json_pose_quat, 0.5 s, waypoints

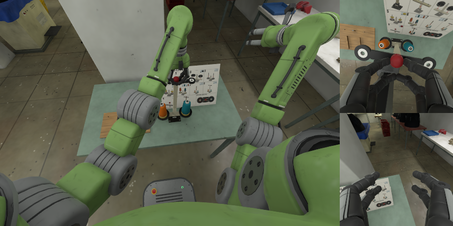R 622 -470 530, 83 -18 -53, -21 -98 0, 71, tips 19 -43 146, 18 44 146, -18 44 147, -18 -44 147. L 563 -102 386, 0 0 -100, 9 -100 0, 23, tips 18 20 146, 18 -19 147, -18 -6 142, -18 6 142. Base. Camera 103 -11 838, 53 -6 -85, -12 -99 0
{"right": {"position": [0.622, -0.470, 0.530], "rotation": [0.054, 0.869, -0.092, 0.484], "gripper": 0.071, "thumb": [0.019, -0.043, 0.146], "index": [0.018, 0.044, 0.146], "middle": [-0.018, 0.044, 0.147], "ring": [-0.018, -0.044, 0.147]}, "left": {"position": [0.563, -0.102, 0.386], "rotation": [0.001, 0.999, 0.048, -0.002], "gripper": 0.023, "thumb": [0.018, 0.020, 0.146], "index": [0.018, -0.019, 0.147], "middle": [-0.018, -0.006, 0.142], "ring": [-0.018, 0.006, 0.142]}, "base": [0.000, 0.000, 0.000]}

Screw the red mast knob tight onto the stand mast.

{"right": {"rotation": [0.054, 0.869, -0.091, 0.484]}, "left": {"position": [0.563, -0.103, 0.387], "rotation": [0.001, 0.998, 0.061, 0.001], "gripper": 0.031, "thumb": [0.018, 0.024, 0.146], "index": [0.018, -0.023, 0.147], "middle": [-0.018, -0.010, 0.143], "ring": [-0.018, 0.009, 0.142]}}
